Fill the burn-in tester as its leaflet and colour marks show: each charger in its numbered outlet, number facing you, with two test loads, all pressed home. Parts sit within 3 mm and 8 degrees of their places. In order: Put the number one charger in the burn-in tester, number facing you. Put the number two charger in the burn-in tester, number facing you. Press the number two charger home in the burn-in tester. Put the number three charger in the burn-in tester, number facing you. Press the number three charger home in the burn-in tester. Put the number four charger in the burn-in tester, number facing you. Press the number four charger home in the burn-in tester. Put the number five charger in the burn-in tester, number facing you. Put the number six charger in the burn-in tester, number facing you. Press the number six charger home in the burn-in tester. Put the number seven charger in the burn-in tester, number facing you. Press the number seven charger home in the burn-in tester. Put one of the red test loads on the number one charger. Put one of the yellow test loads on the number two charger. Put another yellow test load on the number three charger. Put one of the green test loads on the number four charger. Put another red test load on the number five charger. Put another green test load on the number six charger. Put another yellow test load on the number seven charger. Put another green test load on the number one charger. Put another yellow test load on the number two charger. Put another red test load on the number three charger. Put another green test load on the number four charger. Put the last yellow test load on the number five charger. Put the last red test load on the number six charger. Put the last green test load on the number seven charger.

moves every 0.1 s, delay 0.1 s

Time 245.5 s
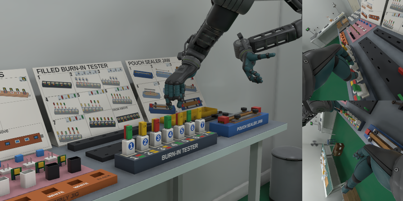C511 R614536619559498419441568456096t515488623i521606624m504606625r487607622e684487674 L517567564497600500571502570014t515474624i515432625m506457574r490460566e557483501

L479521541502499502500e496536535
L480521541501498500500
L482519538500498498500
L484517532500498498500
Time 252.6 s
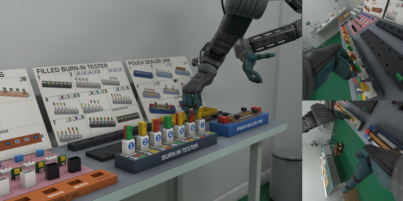C511 R614536619559498419441568456096t515488623i521606624m504606625r487607622e684487674 L535570559497600503566500575009t515470624i516437625m507456563r490457556e563481497

Lt500502500i500498500m500500502r500501502
Lt500502500i500498500r500501505
L500498500t500503501i499497501m500500506r500501505
L500489500m500501508r500501506
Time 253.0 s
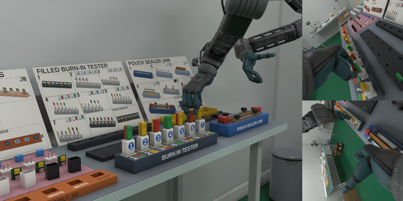C511 R614536619559498419441568456096t515488623i521606624m504606625r487607622e684487674 L535570559497600503566500575012t515472624i515434625m507456566r490458560e563481497

L499480501r500501505e492491496
L496478509500501501500m500500505r500501504
L493483520501503501500
L491498534
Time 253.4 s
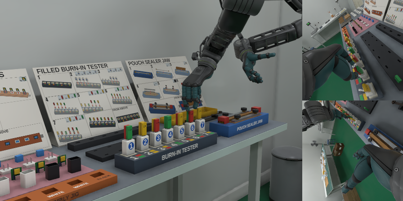C511 R614536619559498419441568456096t515488623i521606624m504606625r487607622e684487674 L533562563497600503568500574015t515474624i515432626m507456573r490460566e561480497

L487513543500502500500
L485520549499501500500m499500501
L485521547499500499500
L488524537499499498500e497531540
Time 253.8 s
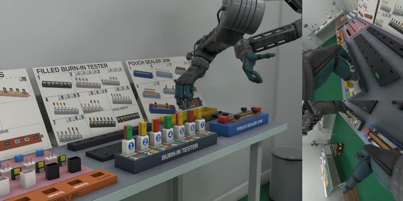C511 R614536619559498419441568456096t515488623i521606624m504606625r487607622e684487674 L528568579497600503569500573015t515474624i515432626m506456574r490460566e562497513

L491527526498499498500e496522532
L496526513e499513521
L500522505e501506510
L500513499
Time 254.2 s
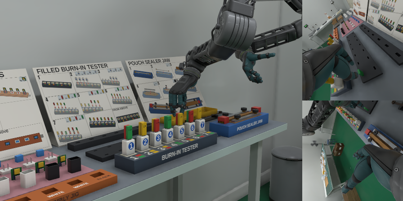C511 R614536619559498419441568456096t515488623i521606624m504606625r487607622e684487674 L525579589500600500568500573015t515474624i515432626m506456574r490460566e562503522

hold
hold
hold
L501507500
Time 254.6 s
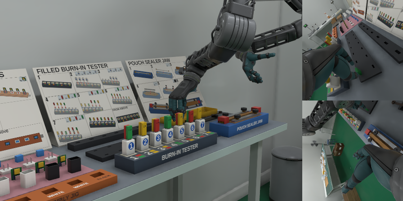C511 R614536619559498419441568456096t515488623i521606624m504606625r487607622e684487674 L525580588499600501568500573015t515474624i515432626m506456574r490460566e562504523

L501514500500501499500t500499500i500502500
L501517500t501494499i501507499m500500499
L500515500t500499500i500502500m501500500
L500509500t501493498i501507498m500500499
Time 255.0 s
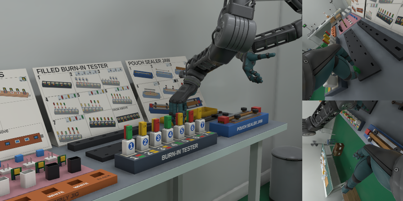C511 R614536619559498419441568456096t515488623i521606624m504606625r487607622e684487674 L525587588500600501568499573009t515471624i515436625m506456574r490460566e562505524

Lt500500501i500499500m500500501
hold
Lt500501500i500499500
Lt501493498i501508498m500500498r500500499
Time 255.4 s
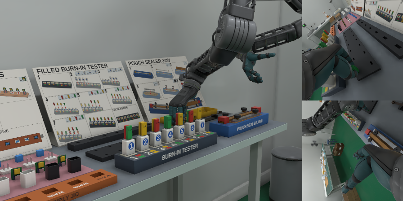C511 R614536619559498419441568456096t515488623i521606624m504606625r487607622e684487674 L525587588500600501568499573009t515471625i516436625m506456574r490460566e562505525

L500501500t501486496i502514496m500500497r500500497
Lt499499501i499499501m500500501r500500501
L500500500t500497500i500501500m500500501r500500501
Lt501491498i501507498m500500498r500500499
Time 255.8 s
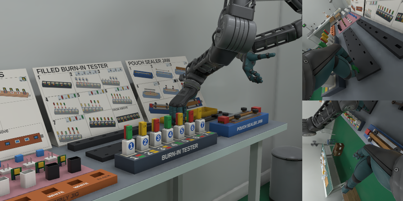C511 R614536619559498419441568456096t515488623i521606624m504606625r487607622e684487674 L525587588500600501568499573006t515468624i515437625m506457574r490460565e562505525

Lt501486495i502514495r500500497
hold
Lt501486495i502515495m500500497r500500497
Lm500500497r500500497
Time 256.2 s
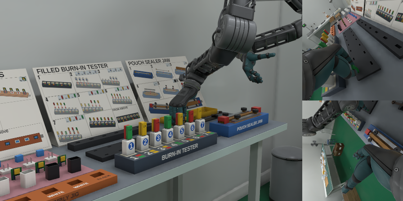C511 R614536619559498419441568456096t515488623i521606624m504606625r487607622e684487674 L525587588500600501568499573004t515467624i515439625m506456570r490460562e562505525

Lm500500497
L500498500m500500497r500500497
L500489500
L500477500m500500497r500499497
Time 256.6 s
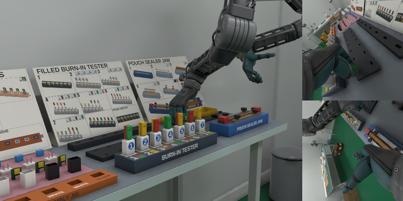C511 R614536619559498419441568456096t515488623i521606624m504606625r487607622e684487674 L525587588500600501568499573004t515467624i516439625m506456567r490460559e562505524

L500464500
L502455497501500500500e494489484
L512456487502502500500m500499498r500499499
L523462476503504500500
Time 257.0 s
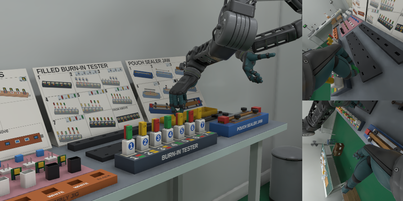C511 R614536619559498419441568456096t515488623i521606624m504606625r487607622e684487674 L526571588500600502569499573004t515467624i516439625m507456565r490459557e561500517

L531467469
L532469468500500500500r500499499
L532471469497498500500e504473472
L530478471496498499500
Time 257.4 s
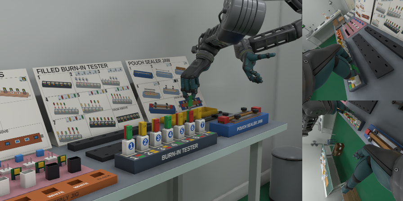C511 R614536619559498419441568456096t515488623i521606624m504606625r487607622e684487674 L540556574500600503570498571004t515467624i516439625m507455563r490457556e564488502

L519502481497499499500
L507527493498499500500
L501534500
L500527501
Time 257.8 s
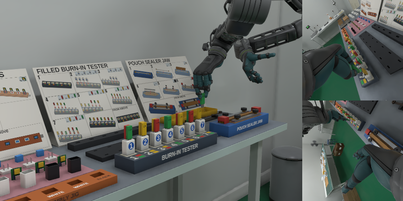C511 R614536619559498419441568456096t515488623i521606624m504606625r487607622e684487674 L545561569500600500569500572004t515467624i516439625m507455563r490457555e566487501

L500514500
hold
hold
hold
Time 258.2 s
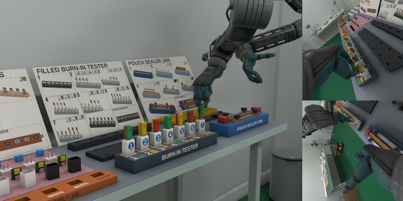C511 R614536619559498419441568456096t515488623i521606624m504606625r487607622e684487674 L545566569500600500569500572004t515467624i516439625m507455563r490457555e567488502

L499502501500500501500
L498503503
L498504504499500501500
L499503502
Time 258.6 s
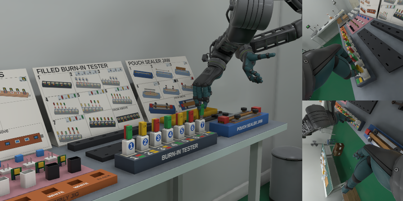C511 R614536619559498419441568456096t515488623i521606624m504606625r487607622e684487674 L544567570499600499569501572004t515467624i516439625m507455563r490457555e568490503

L500503500
L500503499
hold
hold
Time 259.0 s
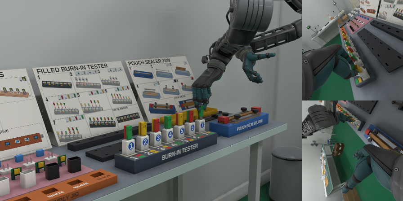C511 R614536619559498419441568456096t515488623i521606624m504606625r487607622e684487674 L544568570499600499569502572004t515467624i516439625m507455563r490457555e568490504

hold
L500498500
L500495500
hold
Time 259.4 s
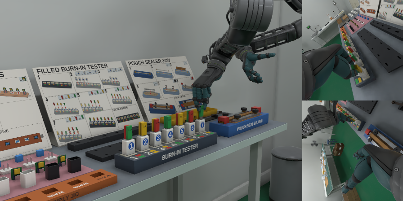C511 R614536619559498419441568456096t515488623i521606624m504606625r487607622e684487674 L544567570499600499569501572004t515467624i516439625m507455563r490457555e568490503

hold
hold
L500501499501500500500
L500502498502500500500
L500503498
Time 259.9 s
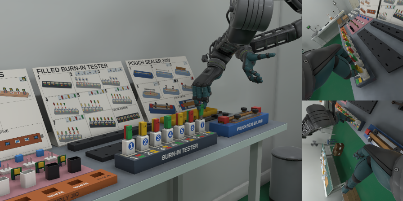C511 R614536619559498419441568456096t515488623i521606624m504606625r487607622e684487674 L544567570499600500569501572004t515467624i516439625m507455563r490457555e568489503

L500503500
L500503501
L500503501
L500502500
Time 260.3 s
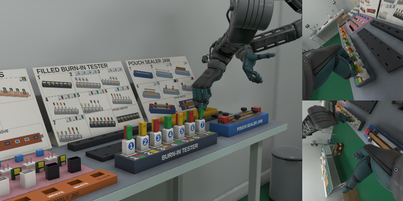C511 R614536619559498419441568456096t515488623i521606624m504606625r487607622e684487674 L544568570499600501569500572004t515467624i516439625m507455563r490457555e568489503

hold
hold
L500502500
L500503500501501499500
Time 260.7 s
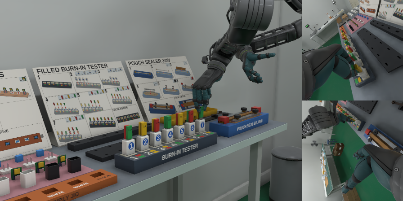C511 R614536619559498419441568456096t515488623i521606624m504606625r487607622e684487674 L544569570499600501569500572004t515467624i516439625m507455563r490457555e568489503

L500504500e496499500
L500504500
L501504500
hold
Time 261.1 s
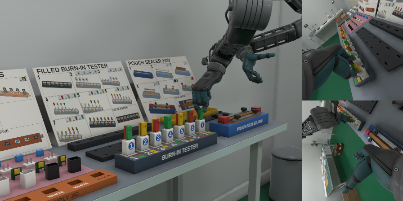C511 R614536619559498419441568456096t515488623i521606624m504606625r487607622e684487674 L545570570500600502570499572004t515466624i516439625m507455563r490457555e567489503

hold
hold
Lt502488497i502513496
L500500500t501492498i501509497
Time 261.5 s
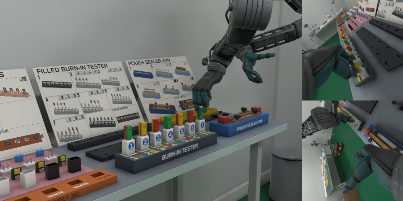C511 R614536619559498419441568456096t515488623i521606624m504606625r487607622e684487674 L545570570500600502570499572004t515467624i516439625m507455563r490457555e567489503

Lt500497499i500503499
Lt500501500i500499500
Lt500503500i500497500
Lt500504500i500496500
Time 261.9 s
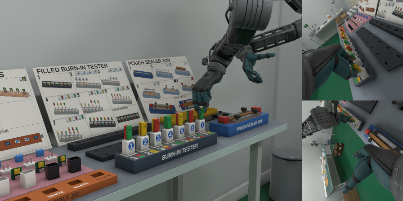C511 R614536619559498419441568456096t515488623i521606624m504606625r487607622e684487674 L545570570500600502570499572007t515469624i515437625m507455563r490457555e567489503

hold
Lt500503500m500500502r500501503
Lt500502500i500498500m500500506r500502506
L500498500t500502500r500502508
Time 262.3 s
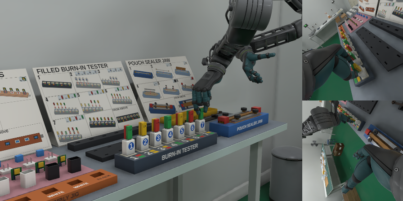C511 R614536619559498419441568456096t515488623i521606624m504606625r487607622e684487674 L545570570500600502570499572012t515472624i515434625m507455565r490458558e567489503

L500488500m500503505r500502506
L498477501t500507500i499493500m500501504r500501505
L491470508t500513500i499488500m500501504
L482469517m500499504
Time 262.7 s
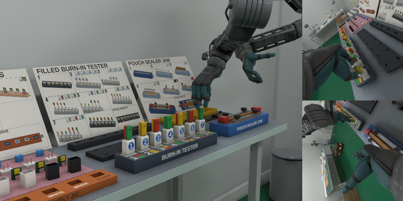C511 R614536619559498419441568456096t515488623i521606624m504606625r487607622e684487674 L543562571500600502570499572021t515478624i515427625m507457571r490460565e566488502

L473477527e488515517
L469488531e487521524
L473495527e489519524
L481497519
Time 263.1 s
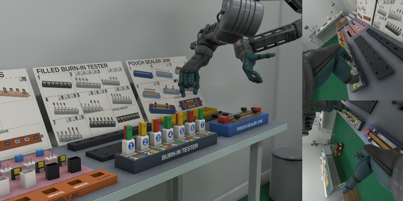C511 R614536619559498419441568456096t515488623i521606624m504606625r487607622e684487674 L531555583500600502570499572032t515486624i514421625m507456574r490460566e561495510

L490499510
L496500504
hold
L500500499
